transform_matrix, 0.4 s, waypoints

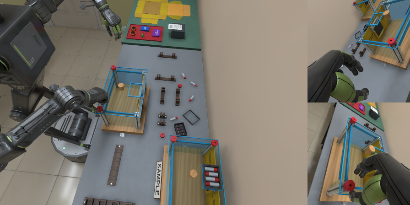R 424 -180 240, 0 0 -100, 36 93 0, 37, tips 15 21 125, 24 73 125, 6 73 126, -10 40 66, -21 39 60. L 403 263 296, 4 -4 -100, -82 57 -6, 38, tips 15 -20 124, 24 -73 125, 6 -73 125, -10 -40 67, -21 -39 60. Base. Camera 701 -570 892, -3 55 -83, 100 9 3
right matrix: -0.932 0.363 0.004 0.424 0.363 0.932 -0.004 -0.180 -0.006 -0.002 -1.000 0.240; gripper: 0.037; thumb: 0.015 0.021 0.125; index: 0.024 0.073 0.125; middle: 0.006 0.073 0.126; ring: -0.010 0.040 0.066; little: -0.021 0.039 0.060
left matrix: -0.575 -0.817 0.041 0.403 -0.818 0.574 -0.038 0.263 0.008 -0.056 -0.998 0.296; gripper: 0.038; thumb: 0.015 -0.020 0.124; index: 0.024 -0.073 0.125; middle: 0.006 -0.073 0.125; ring: -0.010 -0.040 0.067; little: -0.021 -0.039 0.060
base: 0.000 0.000 0.000

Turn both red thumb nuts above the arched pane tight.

right matrix: -0.996 -0.087 0.003 0.423 -0.087 0.996 -0.001 -0.181 -0.002 -0.002 -1.000 0.239; thumb: 0.015 0.022 0.125
left matrix: -0.168 -0.985 0.036 0.410 -0.986 0.167 -0.024 0.201 0.017 -0.040 -0.999 0.283; ring: -0.010 -0.040 0.066
